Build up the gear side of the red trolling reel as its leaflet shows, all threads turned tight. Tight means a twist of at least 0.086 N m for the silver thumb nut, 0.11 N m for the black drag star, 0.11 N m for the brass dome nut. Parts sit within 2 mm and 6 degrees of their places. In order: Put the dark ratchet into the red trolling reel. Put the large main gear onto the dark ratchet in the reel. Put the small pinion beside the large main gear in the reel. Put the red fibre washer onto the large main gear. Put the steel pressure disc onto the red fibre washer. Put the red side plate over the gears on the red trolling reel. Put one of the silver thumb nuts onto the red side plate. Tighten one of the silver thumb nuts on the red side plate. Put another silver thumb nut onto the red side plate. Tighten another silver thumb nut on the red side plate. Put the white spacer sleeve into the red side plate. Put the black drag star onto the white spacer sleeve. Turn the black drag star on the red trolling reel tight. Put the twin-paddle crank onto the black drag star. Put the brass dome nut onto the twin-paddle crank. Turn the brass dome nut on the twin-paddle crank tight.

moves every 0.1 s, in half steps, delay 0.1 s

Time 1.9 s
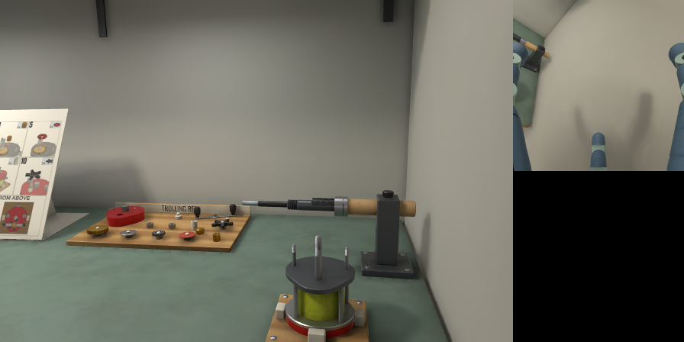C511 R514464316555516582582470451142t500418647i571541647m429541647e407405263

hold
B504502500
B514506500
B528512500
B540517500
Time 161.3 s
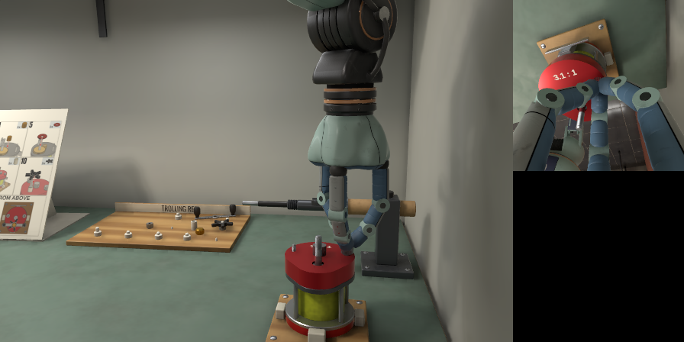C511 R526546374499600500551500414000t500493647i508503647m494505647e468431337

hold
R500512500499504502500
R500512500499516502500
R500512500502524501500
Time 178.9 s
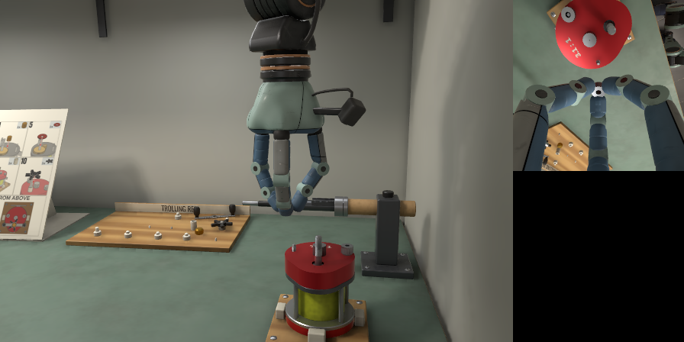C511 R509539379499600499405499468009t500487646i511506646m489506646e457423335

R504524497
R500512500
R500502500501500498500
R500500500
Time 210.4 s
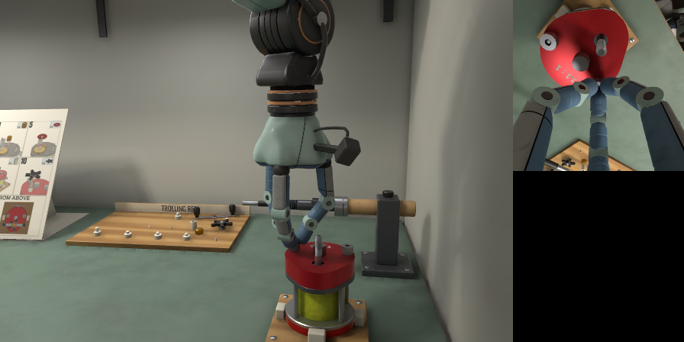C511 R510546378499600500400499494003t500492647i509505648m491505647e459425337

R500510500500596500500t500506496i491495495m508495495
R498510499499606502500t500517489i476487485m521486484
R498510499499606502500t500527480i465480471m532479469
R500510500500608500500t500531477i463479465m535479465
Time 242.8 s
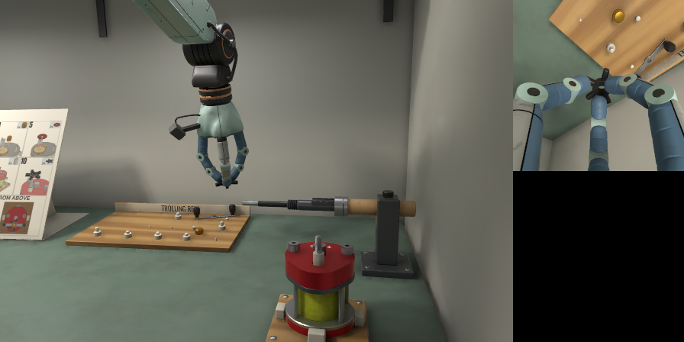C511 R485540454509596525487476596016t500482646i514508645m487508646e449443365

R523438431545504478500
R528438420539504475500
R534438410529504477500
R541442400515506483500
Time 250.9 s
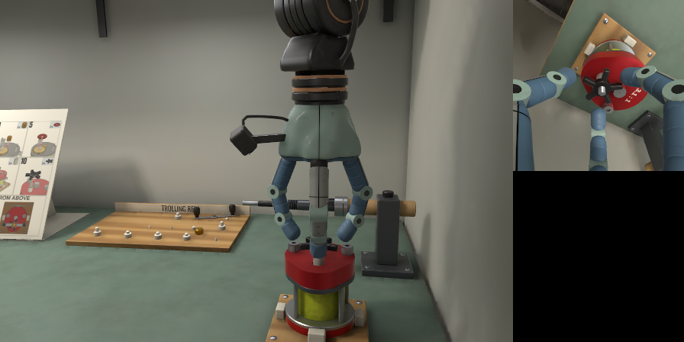C511 R516542367499600500515501599052t500466647i529517647m471517646e460423332

R481506520
R488504525
R494502526
R499502515
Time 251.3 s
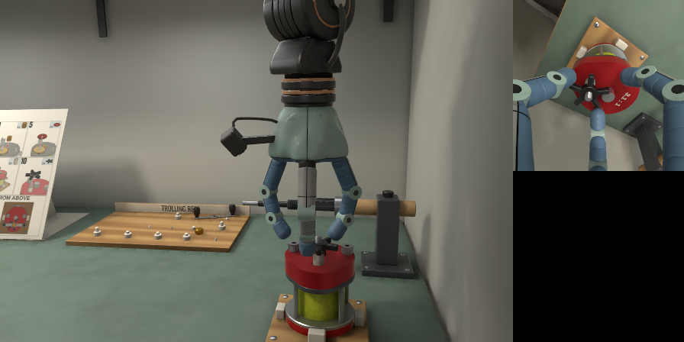C511 R514543371499600499515501599052t500466647i529517647m470517646e460424334

hold
hold
R494500517
R490500533
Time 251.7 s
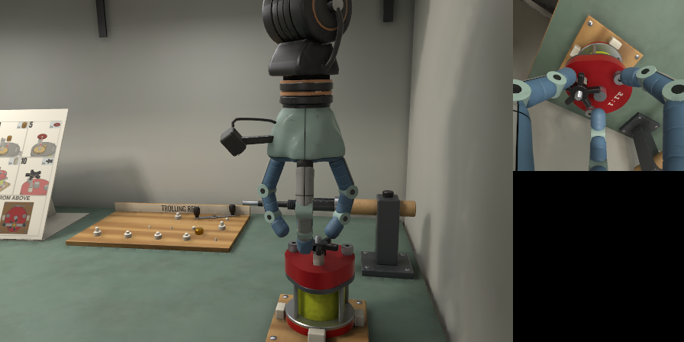C511 R513543373499600500515501599052t500466647i529517647m470517646e460424335

R501500538t500501500
R514500534
R528502525t500502500
R536502513t500503500
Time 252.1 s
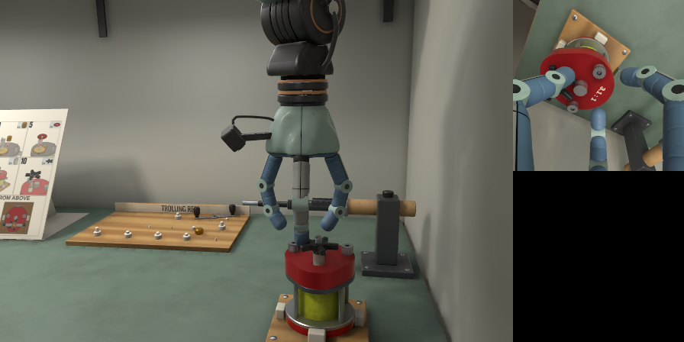C511 R515543380499600499515501599053t500464647i529517647m470517646e462427338

R537502498
R534500486
R525500472
R514500462t500499500
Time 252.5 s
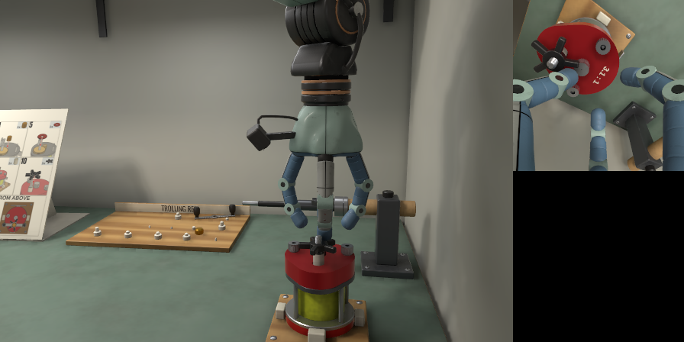C511 R522543379499600499515501599050t500468647i529517647m470517646e465429338

R496500462t500498500
R481502466t500497500
R470502479t500496500
R462500490t500496500
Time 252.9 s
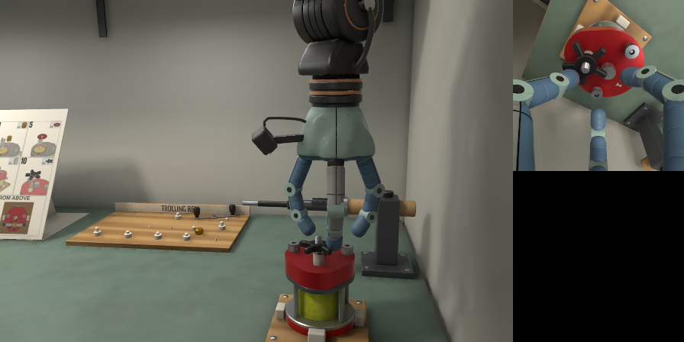C511 R521544372499600500515500599051t500468646i529517647m470517646e463426334

R462500505
R468500520t500498501
R480502530t500499501
R492502538
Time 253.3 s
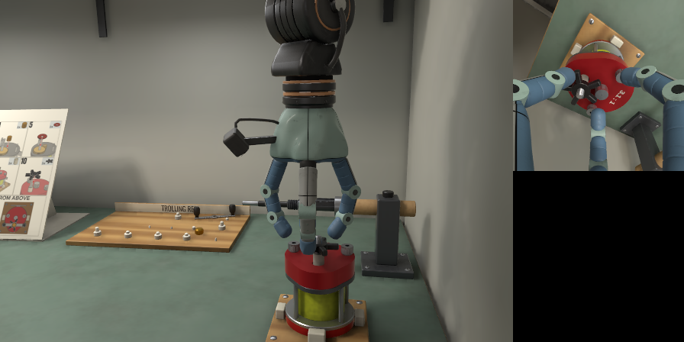C511 R513543374499600499515501599053t500464647i529517647m470517646e460424335

R508500538t500501500
R520500532500500500500t500503500
R531500518
R538502505t500504499
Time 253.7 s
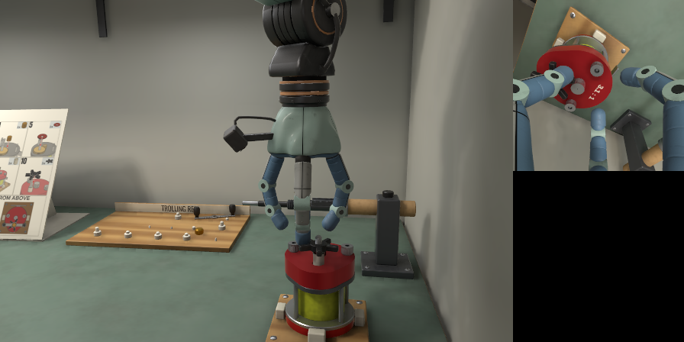C511 R515544381499600499515501599054t500463647i529517647m470517646e462428339

R538502490t500503499
R531502478
R519500467
R504500462
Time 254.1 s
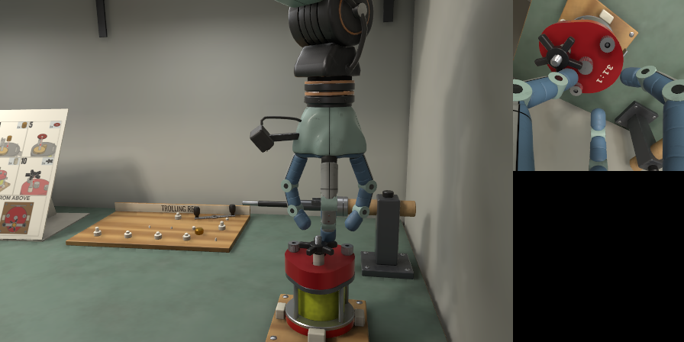C511 R523544378499600499515501599050t500468646i529517647m470517646e466429337

R488500465t500498501
R476502472t500497501
R466502483t500496501
R462500496
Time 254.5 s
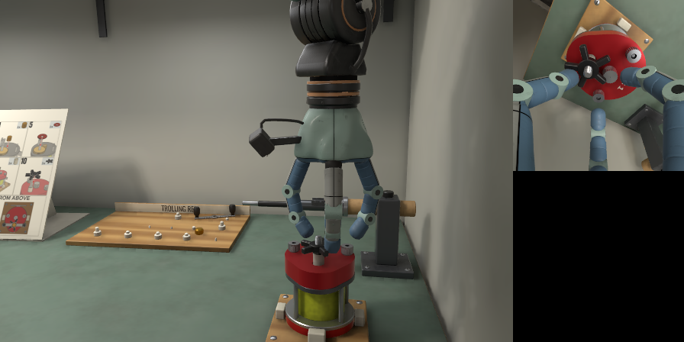C511 R520544371499600500515501599051t500468646i529517647m470517646e463425334

R464500513t500497501
R473500527
R487500536
R499502538
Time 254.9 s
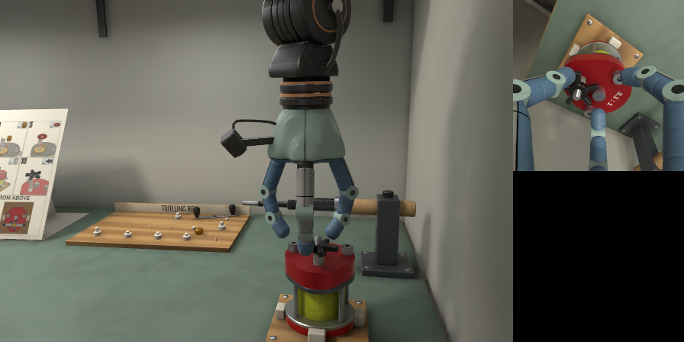C511 R513544375499600499515501599053t500464647i529517647m470517646e460425336

R514502534
R527500527t500502499
R536500513t500503499
R538502499t500503499
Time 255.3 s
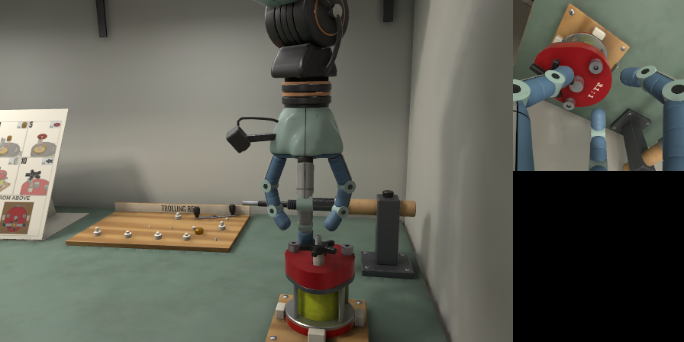C511 R516544381499600499515501599053t500464647i529517647m470517646e463429339

R533502483t500502500
R525500472t500501500
R511500465
R496500462t500499500
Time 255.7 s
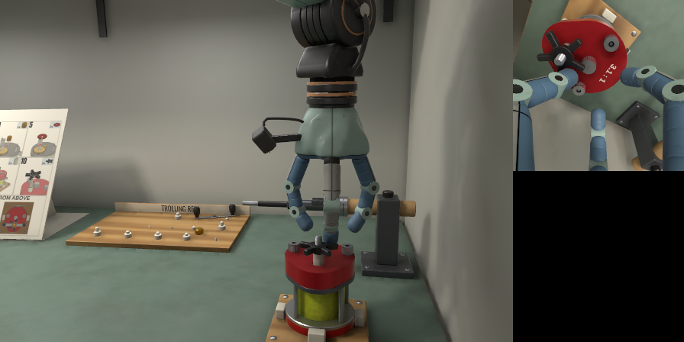C511 R523544377499600499515501599050t500468646i529517647m470517646e466429337

R481500466t500497501
R470502476t500496501
R464502491t500496501
R463500506t500496501
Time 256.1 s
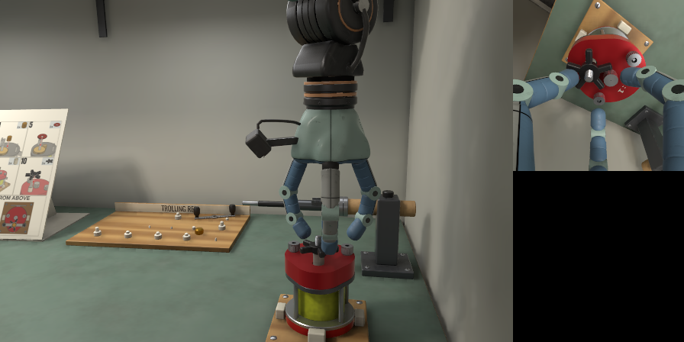C511 R518544371499600500515501599051t500468646i529517647m470517646e462425334

R468500520
R478500531
R493500537
R508502538
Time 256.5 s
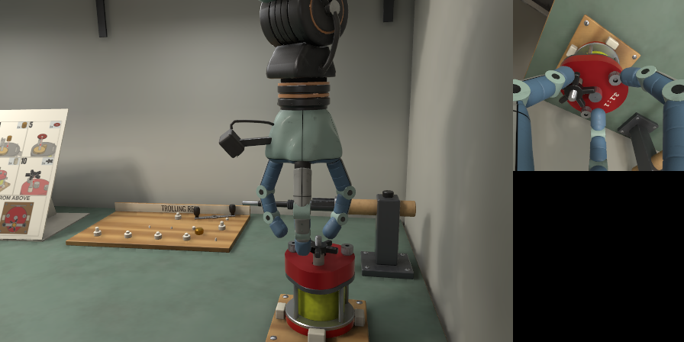C511 R513544376499600499515501599054t500463647i529517647m470517646e460425336

R521502530t500503499
R530500520
R538502505t500504499
R538502490
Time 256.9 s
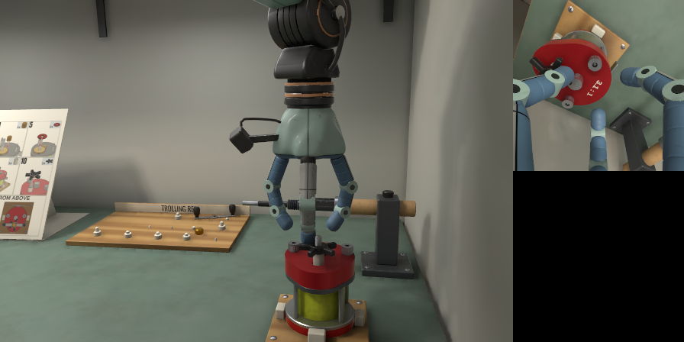C511 R517544381499600499515501599053t500465647i529517647m470517646e464429339

R529502477t500502500
R519500467
R503500463
R489500463t500498500
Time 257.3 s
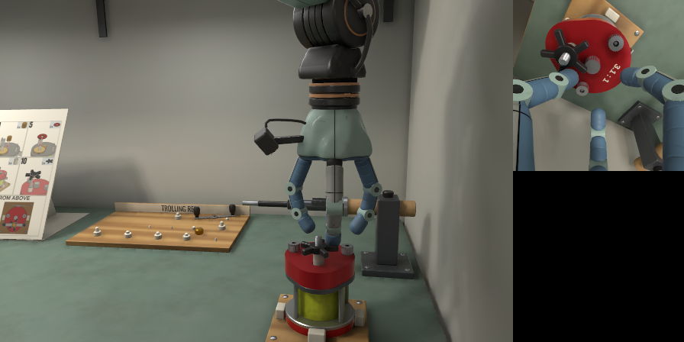C511 R523544376499600499515501599050t500469646i529517647m470517646e465429336

R476500472t500496501
R469500482
R477500493t500496501
hold
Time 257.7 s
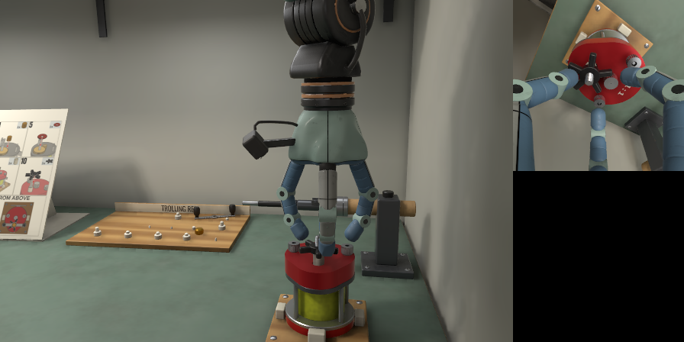C511 R518544371499600500515501599051t500467646i529517647m470517646e462425334

Rt500497500
hold
Rt500499500
R496502500
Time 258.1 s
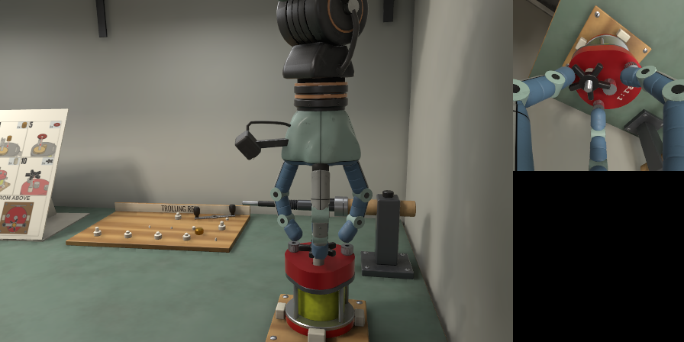C511 R518544371499600499515501599053t500464647i529517647m470517646e462425334

R493504501t500501500
R490504502
R492504503
R491502504t500501500
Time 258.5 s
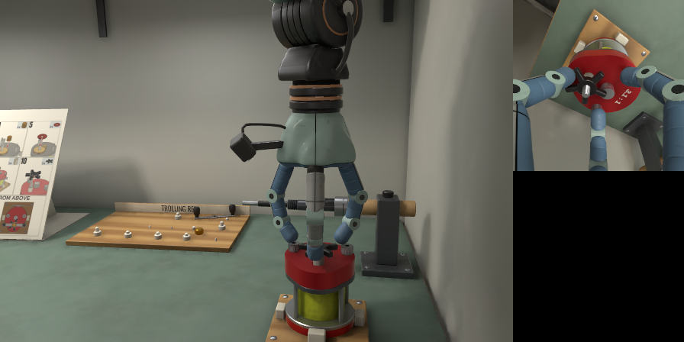C511 R516545371499600499515501599053t500465647i529517647m470517646e462425334

R491500504
R493500505t500502500
R492500507
R492500507
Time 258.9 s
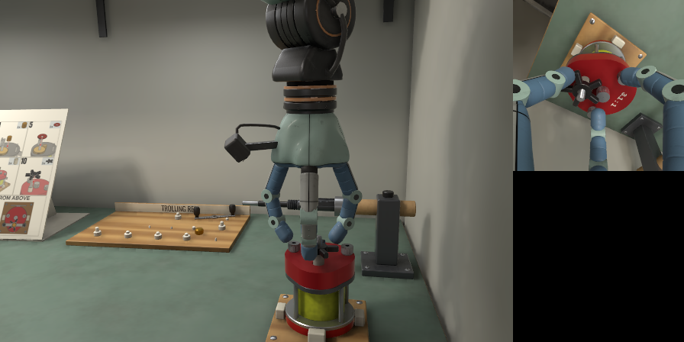C511 R514545372499600499515501599053t500464647i529517647m470517646e461425335

R491500509t500503500
R491500509t500504500
R493500510
R494502513t500506499
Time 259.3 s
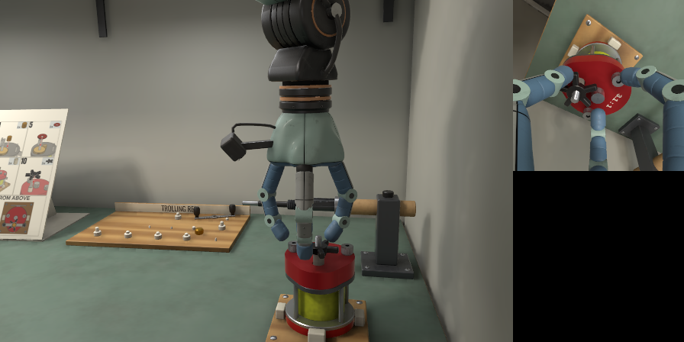C511 R513545373499600499514501599055t500462648i529517647m470517646e460425335

R494502513t500507498
R498500499t500509498
Rt500510498
Rt500509498
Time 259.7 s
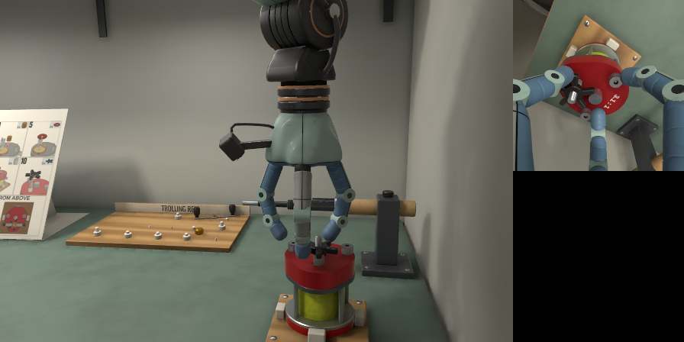C511 R513545374499600499514501599053t500464647i529517647m470517646e460425335

R499500502t500508498
hold
Rt500508497
R496500504
R494500508t500508497
hold
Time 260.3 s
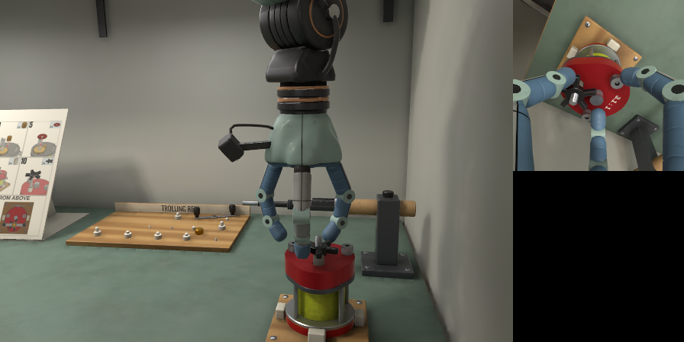C511 R513545374499600499514501599053t500465647i529517647m470517646e460425335

R496500507t500509498
Rt500510498
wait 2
R496500507
R496500509t500511497
hold
Rt500512497
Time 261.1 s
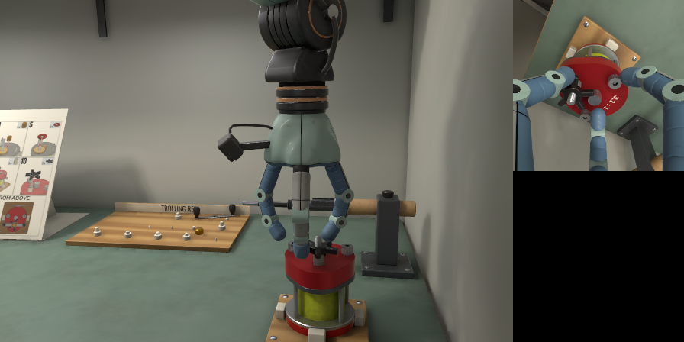C511 R513545374499600499514501599053t500464647i529517647m470517646e460425335

Rt500513497
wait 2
R499498502t500514496
R501496498
R501486498
R499478502t500512497
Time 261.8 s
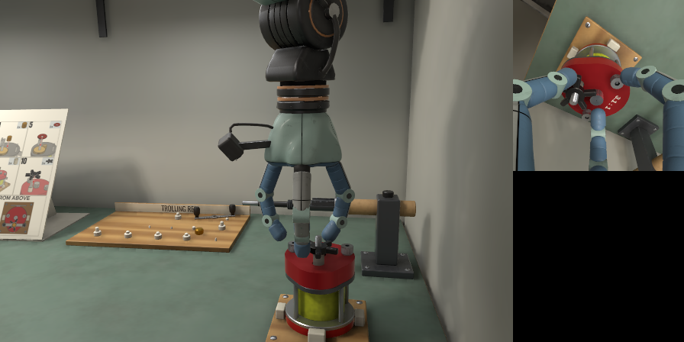C511 R513544373499600499514501599049t500470646i529517647m470517646e460424335

R501484503
R502494501t500494502
Rt500489503
R500500500
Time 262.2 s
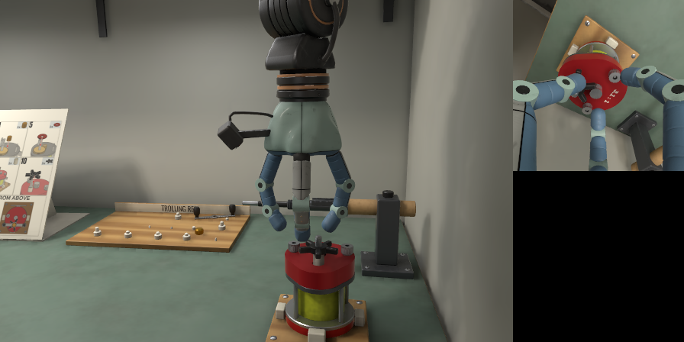C511 R513542374499600499515501599048t500472645i529517647m470517646e459423334

R499498502t500504501i495497500m505498500
R496484507500498500500t500511500i490494500m510495500
R493468514501496498500t500511500i490494500m510494500
R487454531503490495500t500505500i495498500m509495500
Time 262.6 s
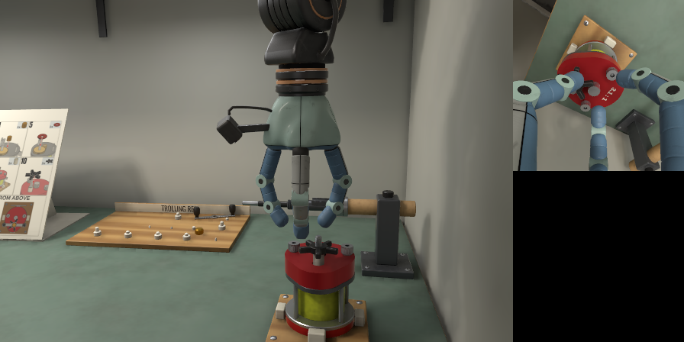C511 R512538375499600500513500599033t500478646i522512647m477513647e457422333

R479444547507484490500t500502500i495498500m504497500
R471442562512476481500t500502499i497498499m502499499
R467440571518468473500t500506498i493495497m505497497
R467446571523464471500t500501499i498499499m503499499
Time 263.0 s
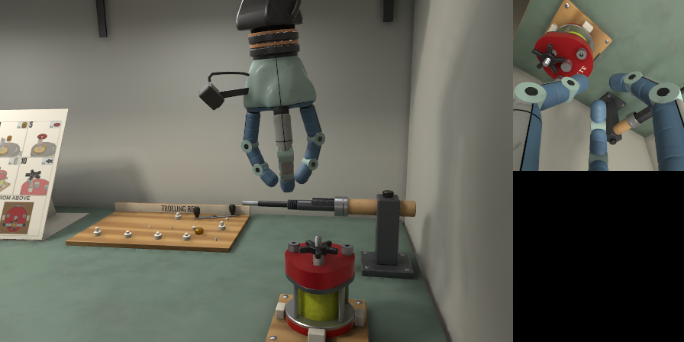C511 R507526388513599509495491599023t500481646i517510646m483510646e447416330

R470456565525464472500t500503499i495497498m506497498
R473462563525466472500t500497502i502502502m498501502
R474466561525466472500
R472466564525462472500
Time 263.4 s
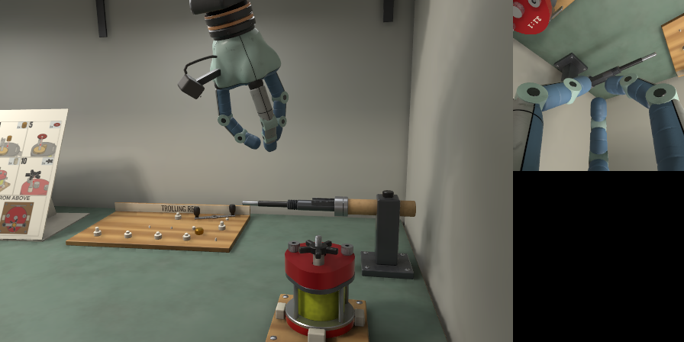C511 R501517403527591533465478591021t500481647i516509646m484509646e439412326

R473468567521462472500t500499500
R475470572515460474500i501500500
R476472580509458473500
R478476585504458473500
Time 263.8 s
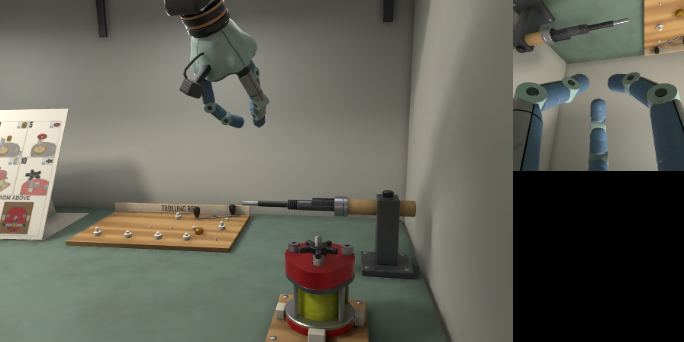C511 R496510420532580551435478573024t500480647i517510647m483510647e436412326

R478480589500456473500
R483488592497456474500
R486496596498458472500
R488506597499458470500
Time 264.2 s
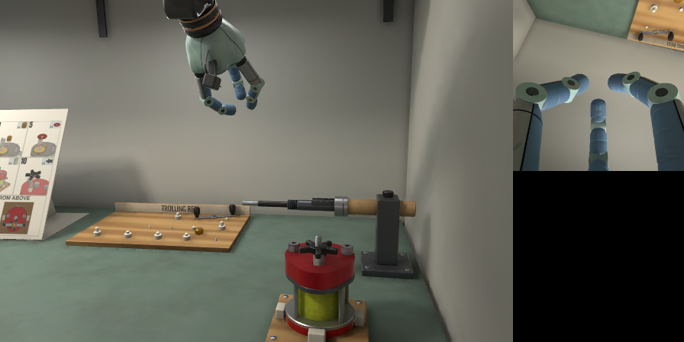C511 R492507440529574560412495548024t500480647i517510647m483510647e439416335

R488514597497458470500
R489526595495460469500
R487538594495460469500
R479552588488460474500
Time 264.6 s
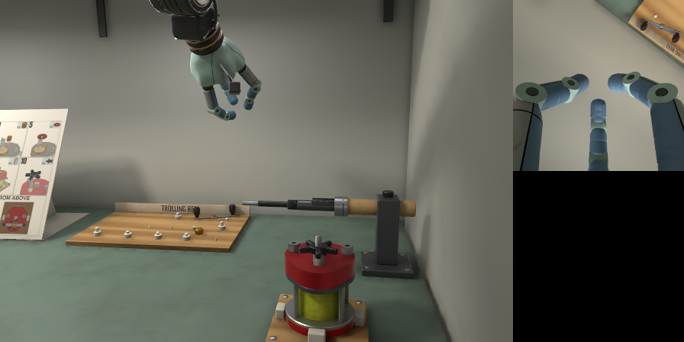C511 R490512461525570567403518517024t500480647i517510647m483510647e443426349

R471558577478462480500
R462562564471462486500
R459566551467464490500
R455570540463464493500
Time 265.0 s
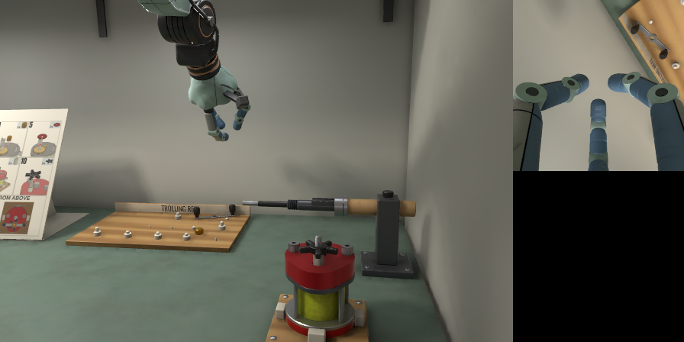C511 R482526475516581557406529484024t500480647i517510647m483510647e445441364

R452572534462466496500
R446578531461470498500
R448584528463472497500
R453588523470478496500
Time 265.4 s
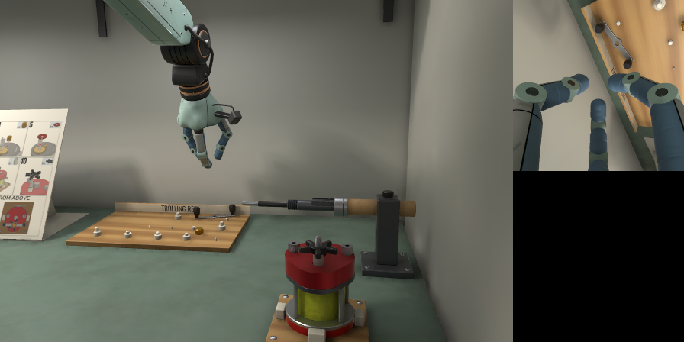C511 R470544481506594533414522454024t500480647i517510647m483510647e443465379

R462580517482486496500
R474570512492490498500
R485556508
R494538504500498500500
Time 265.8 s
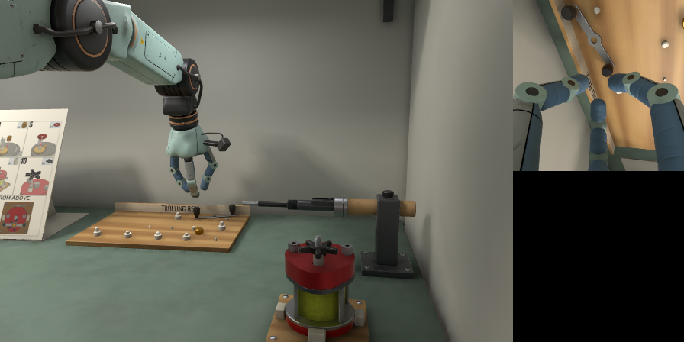C511 R464559484506597525418519446024t500480647i517510647m483510647e441483385

R496524503
R499512502
hold
hold
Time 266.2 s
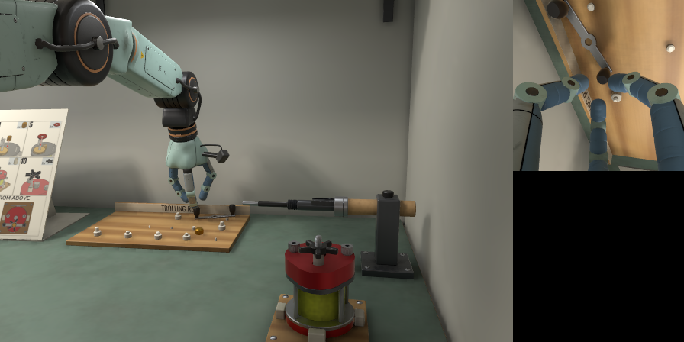C511 R463563484506597525418519445024t500480647i517510647m483510647e440485385

R501502498501494498500
R501508498500484496500
R503510499499478493500
R503512499500476491500
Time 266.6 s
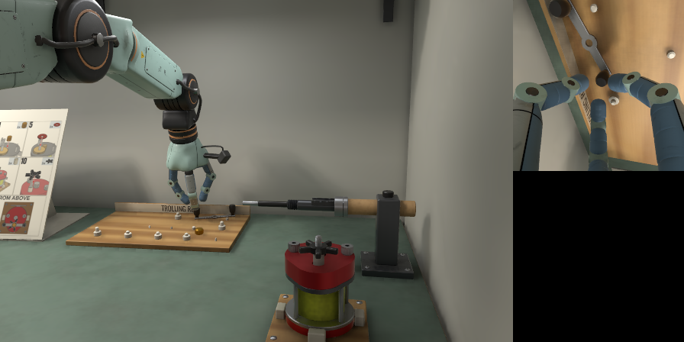C511 R464564484506597525425521437024t500480647i517510647m483510647e441484385

R503514499500472491500
R503514499499474493500
R503516499498484495500
R500514500
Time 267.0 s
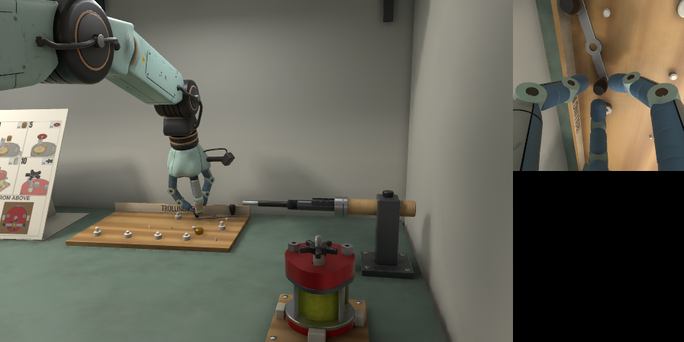C511 R464567484507596526438524425024t500480647i517510647m483510647e441485385

R498512499
R500510500
R500506500
hold
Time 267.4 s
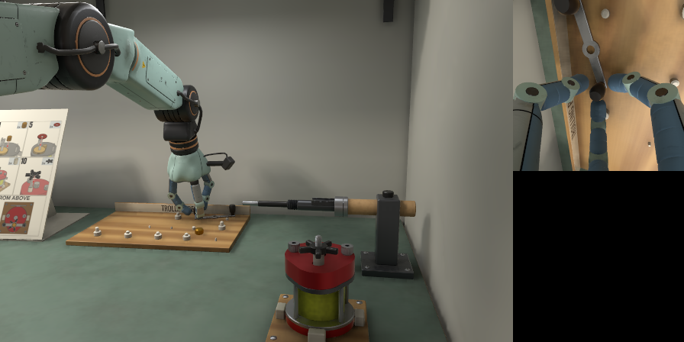C511 R464570484507596526438524425024t500480647i517510647m483510647e441486385

hold
Rt500505500i496497500m504498500
hold
Rt500505500i495497500m505497500
Rt500505500i495498500m505497500
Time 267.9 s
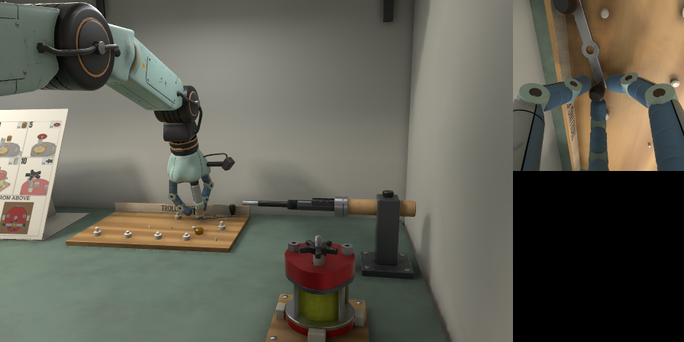C511 R464569484507596526438524425017t500484647i514508647m485508647e441486385

Rt500505500i495498500m505497500
Rt500502499i497498498m503498498
Rt500506496i491495494m509495494
Rt500511493i485491490m515491490
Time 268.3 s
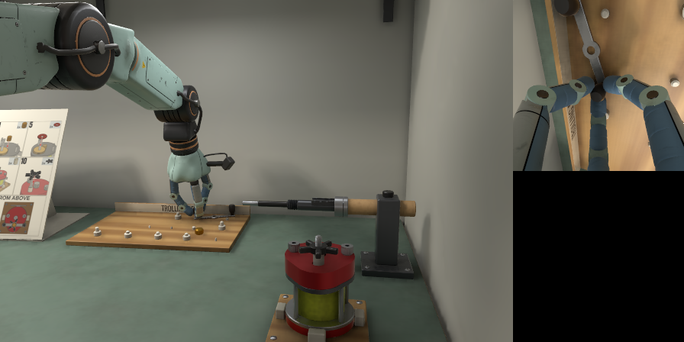C511 R464569483507596526438524425012t500486647i512507647m488507647e441486385

Rt500513493i484491490m516491490
R500494500t500512494
R500490500
R500484500
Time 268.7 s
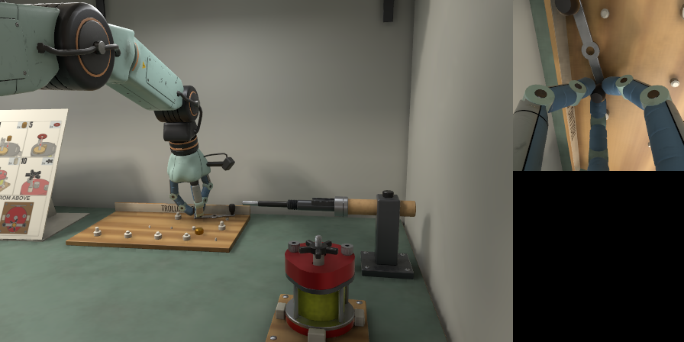C511 R464569484507596526438524425010t500488646i511506646m488506646e441486385

R500480500
R500476500
R500474500
R500474500
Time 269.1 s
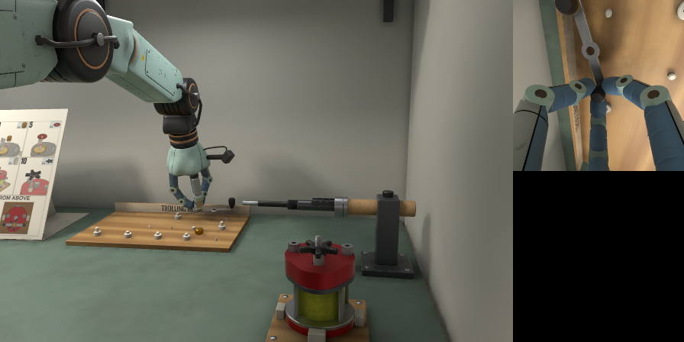C511 R464564484507596526438524425010t500488646i511506646m488506646e441483385

R500480500
R500490500
R500496500
hold
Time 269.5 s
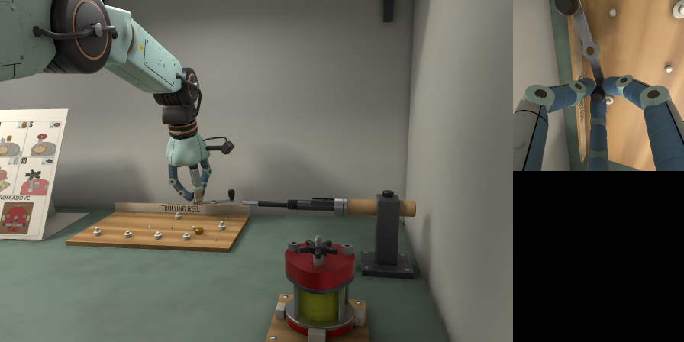C511 R464561484507596526438524425010t500488646i511506646m488506646e440481385

hold
R502484496
R504464491
R510444480504502497500
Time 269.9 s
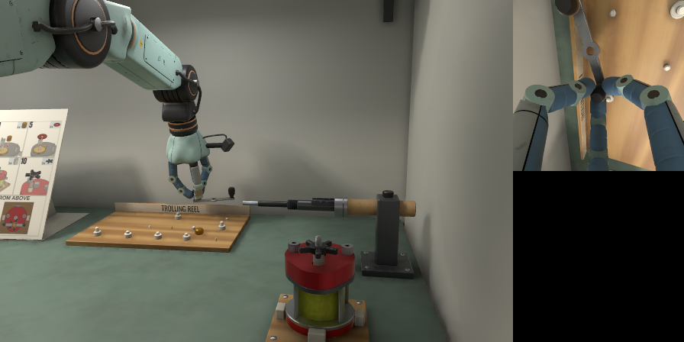C511 R465557483507596526438524425010t500488646i511506646m488506646e441477384

R518430469509502496500
R522416455520502492500
R526412444528504489500
R532408431532504485500
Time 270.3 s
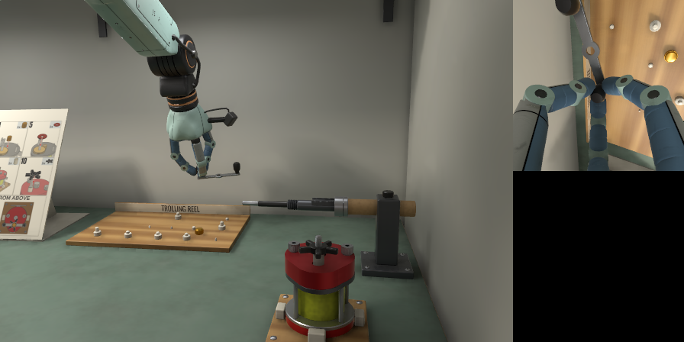C511 R470539474513591539438539431010t500488646i511506646m488506646e441449371

R536416424532504480500
R535422417530504479500
R534434414522504482500
R533446407509504487500
